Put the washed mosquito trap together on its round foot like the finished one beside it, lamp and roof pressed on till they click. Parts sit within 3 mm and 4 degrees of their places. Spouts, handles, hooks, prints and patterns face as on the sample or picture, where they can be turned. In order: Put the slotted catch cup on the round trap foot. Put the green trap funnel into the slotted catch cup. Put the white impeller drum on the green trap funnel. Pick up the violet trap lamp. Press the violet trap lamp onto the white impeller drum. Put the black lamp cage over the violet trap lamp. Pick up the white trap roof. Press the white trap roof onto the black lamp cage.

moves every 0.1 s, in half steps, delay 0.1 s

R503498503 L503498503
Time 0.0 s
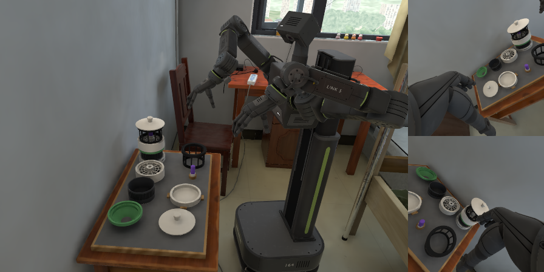C528 R502616535500600500401500490081t513490603i518589604m503590605r489590602l476588586e537550610 L539600449500600500599500510081t513510603i518411604m503410605r489410602l476412586e634578444

B501505500
B503516500
B505530500
B506540500
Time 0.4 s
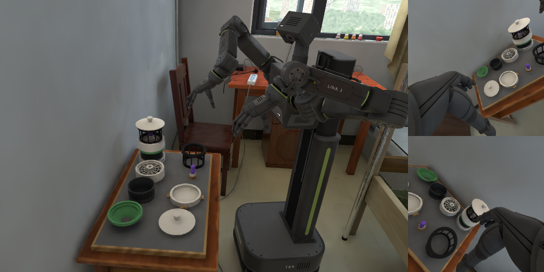C528 R502616530500600499401500490081t513490603i518589604m503590605r489590602l476588586e536550603 L539599444500600500599500510081t513510603i518411604m503410605r489410602l476412586e634578438

B507545500
B507542500
R501498504 B505532500
B503516500
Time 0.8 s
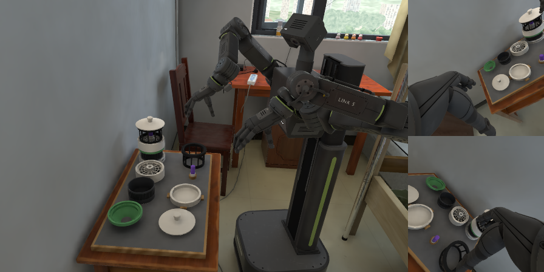C528 R500617509500600501401500490081t513490603i518589604m503590605r489590602l476588586e535550586 L538601423500600501599500510081t513510603i518411604m503410605r489410602l476412586e633578420

hold
hold
hold
hold
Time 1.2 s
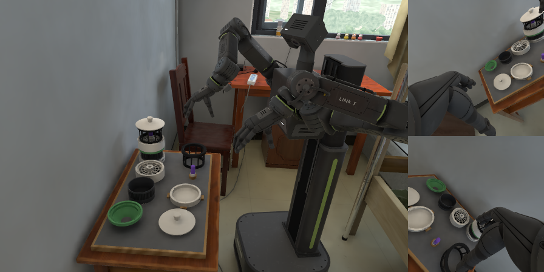C528 R500616512500600500401500490081t513490603i518589604m503590605r489590602l476588586e535550586 L538599425500600500599500510081t513510603i518411604m503410605r489410602l476412586e633577420

hold
hold
hold
hold
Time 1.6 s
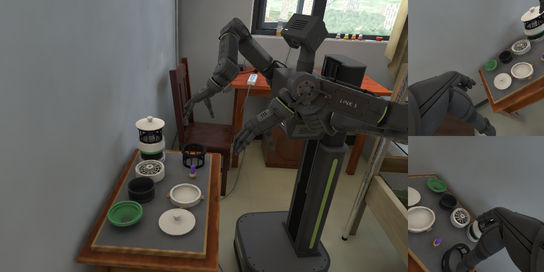C528 R500617510500600500401500490081t513490603i518589604m503590605r489590602l476588586e535550585 L538600423500600501599500510081t513510603i518411604m503410605r489410602l476412586e633578419

Lt500501500i500498500
Lt500507497i500492496m500495498r500498499
Lt500514493i500488493m500490494r500492496l500496497
Lt499517489i500483489m500483488r500486492l499491493
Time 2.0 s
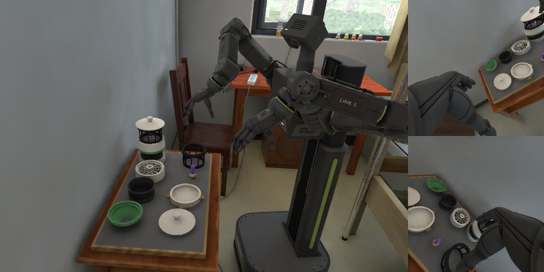C528 R500616510500600500401500490081t513490603i518589604m503590605r489590602l476588586e535550585 L538600424500600500599500510081t513514602i518408603m503408604r489409602l476412586e633578419

Lt500515488i500484488m500487490r500485490l498485486
Lt499508493m500491493l498487488
Lt500504495m500494495r500494495
Li500497496m500496497r500495495
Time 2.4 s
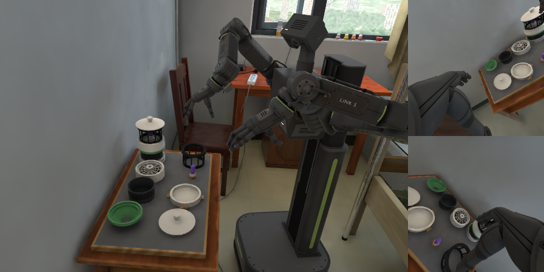C528 R500616510500600500401500490081t513490603i518589604m503590605r489590602l476588586e535550585 L538600424500600500599500510081t512531590i518391591m503392593r489393591l475399575e633578419

hold
Li500499499l500497497e496508496
Le491526487
Lt500500501i500500501r500500501e486536483
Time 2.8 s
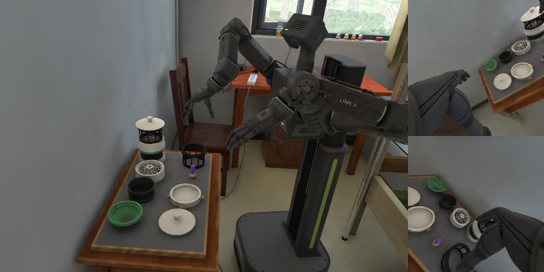C528 R500616510500600500401500490081t513490603i518589604m503590605r489590602l476588586e535550585 L538600424500600500599500510081t512531589i518390589m503390591r489389587l475397573e632579419

R498500507 L494504505t500496505i500503503m500503503r500505504l500501501
R490500518 L483512511t500491507i500505504m500503502e480506491
R476500536 L462526524t500498501i500504503m500502502r500503502e471488492
R461498558 L441542536t500495503i500505503m500502501r500501501e447492484
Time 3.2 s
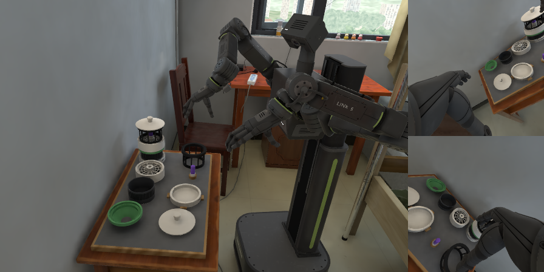C528 R499617512500600500401500490081t513490603i518589604m503590605r489590602l476588586e535550587 L535602425500600500599500510081t512526594i518394593m503392593r489393591l475399575e629581417

R447498578 L421558547t501482509i500512506m500506503
R435500591 L405570554t500499501i500501501m500501500e387566458
R436500587 L408568551t500490505i500506503m500504502e374604459
R447500575 L424556544t500510494i500494497m500499500
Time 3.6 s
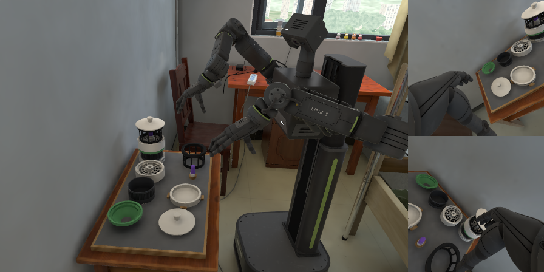C528 R489617525501600500401501490081t513490603i518589604m503590605r489590602l476588586e533552598 L522612432501600500600499510081t513519598i518399596m503395594r489394591l475399575e613588411

R458498561 L441544533m500499501e400608484
R466498554e499506525 L451538530m500498500e422576496
R464498558e500514541 L448540532e428554502
R451498573e500520550 L429550542e415548509
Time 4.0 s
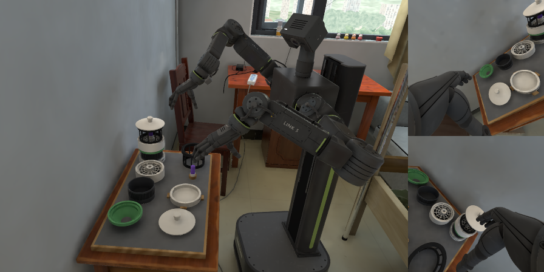C528 R482617534500600500401500490081t513490603i518589604m503590605r489590602l476588586e533554605 L512619437500600501599500511081t513526594i518395594m503394595r489394591l475399575e599602409

R438498589 L412562552e399544515
R427500601 L398572558e396538521
R427502604 L393576562e394530528
R430500598 L395576560e394532536
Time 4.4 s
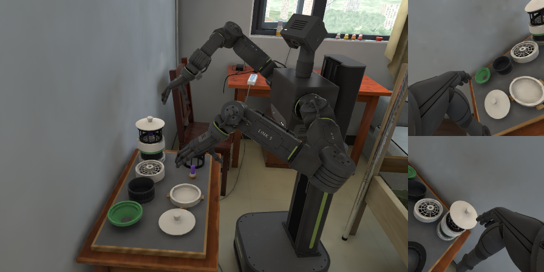C528 R471617548501600500401501490081t513490603i518589604m503590605r489590602l476588586e533558615 L497630445501600501599499510081t513526593i518395594m503394595r489394591l475399575e583609412

R439498590 L395578560e394538545
R452498572 L393578559
R466500551 L393580559
R479500530 L393580559
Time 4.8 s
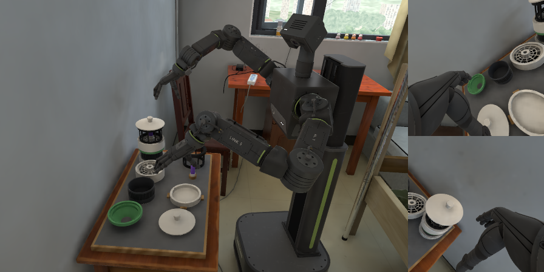C528 R463617560501600500401501490081t513490603i518589604m503590605r489590602l476588586e533562622 L479642454501600500599499510081t513526593i518395594m503394595r489394591l475399575e567615420

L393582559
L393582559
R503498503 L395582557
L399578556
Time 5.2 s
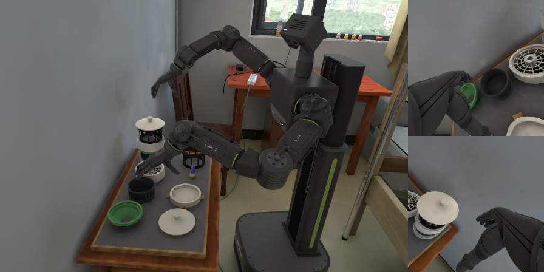C528 R461617562500600500401500490081t513490603i518589604m503590605r489590602l476588586e533563622 L462655463501600500599499510081t513526593i518395594m503394595r489394591l475399575e552622432

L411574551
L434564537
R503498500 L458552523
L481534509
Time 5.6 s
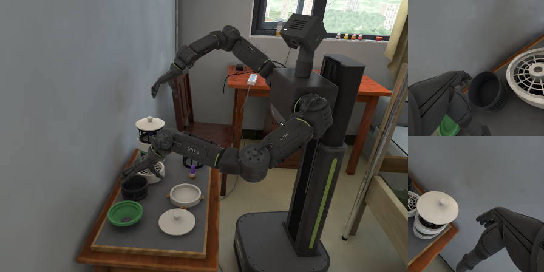C528 R461617562500600500401500490081t513490603i518589604m503590605r489590602l476588586e534562623 L449665470501600500599499510081t513526593i518395594m503394595r489394591l475399575e543625444

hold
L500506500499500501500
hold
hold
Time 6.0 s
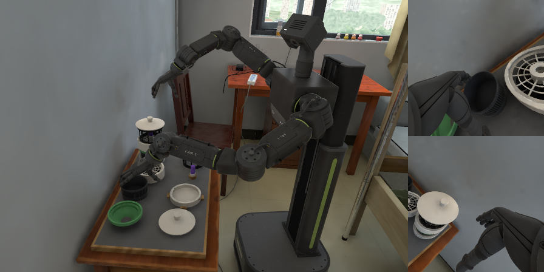C528 R461617562500600500401500490081t513490603i518589604m503590605r489590602l476588586e534562623 L448668471500600500599500510081t513526593i518395594m503394595r489394591l475399575e542626446

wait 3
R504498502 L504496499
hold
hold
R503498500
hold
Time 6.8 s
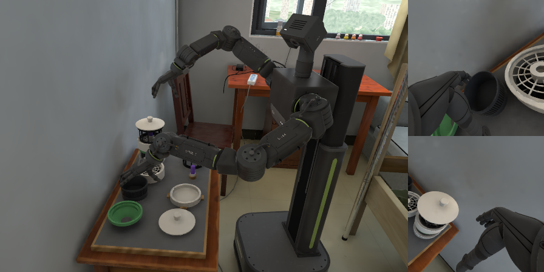C528 R461617562500600500401500490081t513490603i518589604m503590605r489590602l476588586e534562623 L448668471500600500599500510081t513526593i518395594m503394595r489394591l475399575e542626445

hold
R503498500 L496496504
L487492507500502500500
L473490512500508500500
L464490514501514501500
L467498512501514501500
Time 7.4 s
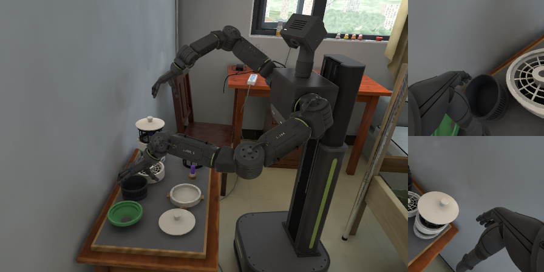C528 R462616562500600500401500490081t513490603i518589604m503590605r489590602l476588586e534562623 L445667472500600500600500507081t513526593i518395594m503394595r489394591l475399575e540625449

L476504509501510501500
L489506505500506500500
L497504503
hold
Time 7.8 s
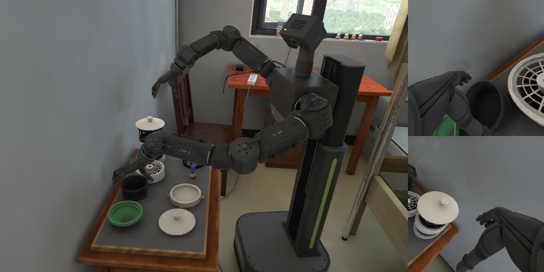C528 R462616562500600500401500490081t513490603i518589604m503590605r489590602l476588586e534562623 L441667473500600500600500502081t513526593i518395594m503394595r489394591l475399575e537624452

hold
hold
L503508500t500496503i500506504m500506504r500505504l501505505
L503518500t500491506i500512508m500511508r500511508l501510509
Lt500490507i500512508m500512508r500512508l501511509
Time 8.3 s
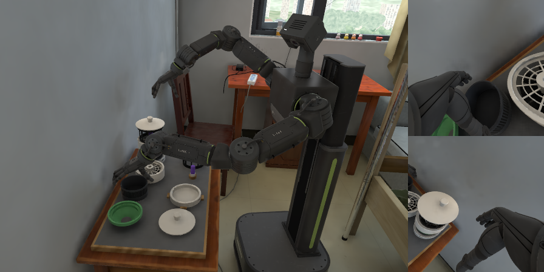C528 R462616562500600500401500490081t513490603i518589604m503590605r489590602l476588586e534562623 L441669473500600500600500502081t513523596i518400598m503399599r489398595l476404579e538625453

L503510500t500492505i500512507m500512506r500513507l500510507
Lt500495503i500513504m500513503r500513504l500507505
Lt500498501i500504501m500501500r500506502l500503502
Lt500494501i500507502m500500499
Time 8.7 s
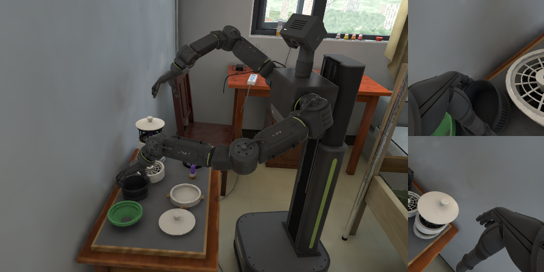C528 R462616562500600500401500490081t513490603i518589604m503590605r489590602l476588586e534562623 L441670473500600500600500502081t513519600i518410603m503411604r489413602l476414587e538625453

Lt501483505i500508503m500501500
Lt501481505i500511503m500505501
L503498500t500482505i499515504m500510503r500501500l500501500
L503492500t500478505i499518505m500511503r500506500l500504502
L503480500t499478504
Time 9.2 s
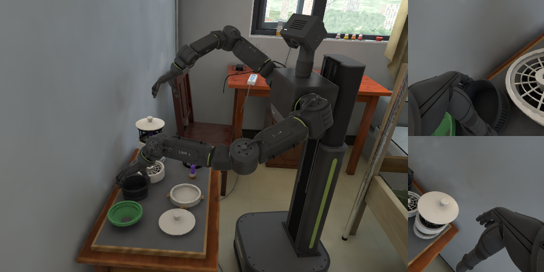C528 R462616562500600500401500490081t513490603i518589604m503590605r489590602l476588586e534562623 L441670473500600500600500502081t513515601i518409603m503410604r489412602l476415587e538625453

L509466495r500504501e502482487
L519452488501500501500m501509501r501504501
L542450474503500500500
L562454461
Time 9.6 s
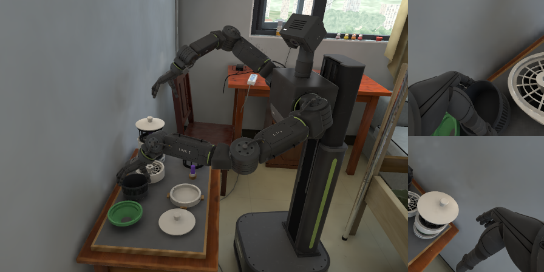C528 R461617562500600500401500490081t513490603i518589604m503590605r489590602l476588586e534562623 L443665472500600500600500502081t514515601i518408603m503410605r489413602l476417589e539623448

L585468448503500500500
L602480442503500500500t497479504
L616488451
L624492469504502499500
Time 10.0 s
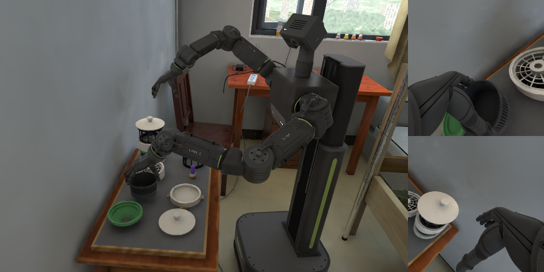C528 R462616562500600500401500490081t513490603i518589604m503590605r489590602l476588586e534562623 L456660464499600502600501502081t513515601i518409603m503410605r489413602l476418589e551624433

L629496497e590494427
L629496521
L623498538503500497500
L612500543
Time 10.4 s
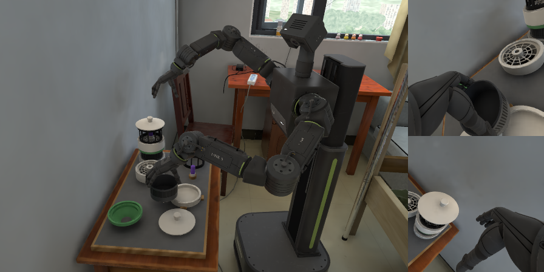C528 R462616562500600500401500490081t513490603i518589604m503590605r489590602l476588586e534562623 L475659463499600503600501501081t513515601i518409603m503410605r489413602l476418589e566623423

L585508538504500499500
L559514527
L531514515
L515508508
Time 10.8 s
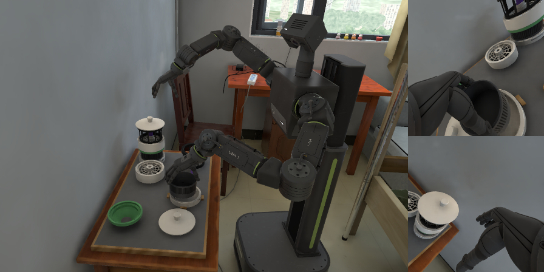C528 R462616562500600500401500490081t513490603i518589604m503590605r489590602l476588586e534562623 L488661469499600505600501502081t513515601i518409603m503410605r489413602l476418589e572623419

Lt497479503i498518504r502506501
hold
hold
L503506503501500499500
